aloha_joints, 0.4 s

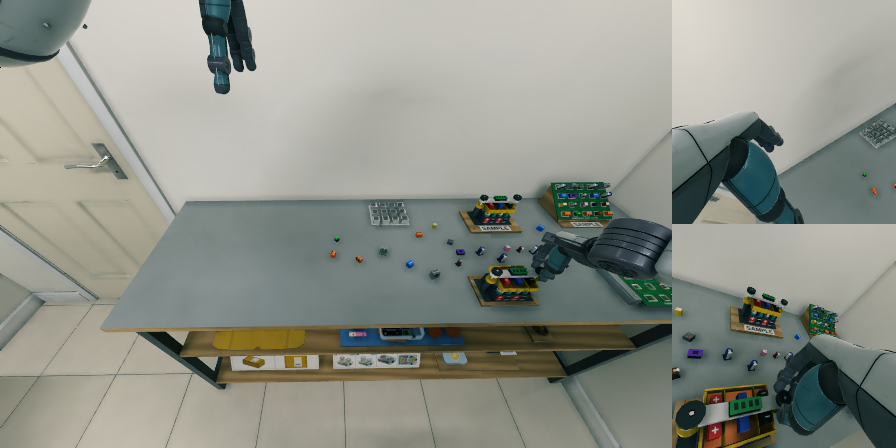R joints 59 93 -61 121 40 -60 85, 553 -562 108, 1 0 -100, 80 -59 1, 14, tips 15 41 152, 35 75 154, 8 75 154. L joints 110 42 -50 113 69 -111 57, 655 159 553, 0 0 -100, -100 0 0, 119, tips 21 14 152, 30 -130 154, 6 -130 154. Torso joints 497. Base. Camera 186 -1 648, 72 -1 -70, -2 -100 0
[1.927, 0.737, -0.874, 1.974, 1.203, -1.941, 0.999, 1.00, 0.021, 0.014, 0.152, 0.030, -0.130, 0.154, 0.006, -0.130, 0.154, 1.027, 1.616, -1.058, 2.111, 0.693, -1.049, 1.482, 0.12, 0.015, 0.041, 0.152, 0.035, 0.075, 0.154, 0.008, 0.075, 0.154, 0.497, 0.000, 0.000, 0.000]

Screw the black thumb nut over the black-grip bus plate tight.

[1.927, 0.736, -0.875, 1.974, 1.203, -1.940, 0.999, 1.00, 0.021, 0.014, 0.152, 0.030, -0.130, 0.154, 0.006, -0.130, 0.154, 1.027, 1.613, -1.056, 2.110, 0.694, -1.057, 1.485, 0.20, 0.017, 0.034, 0.152, 0.035, 0.082, 0.154, 0.008, 0.084, 0.154, 0.497, 0.000, 0.000, 0.000]
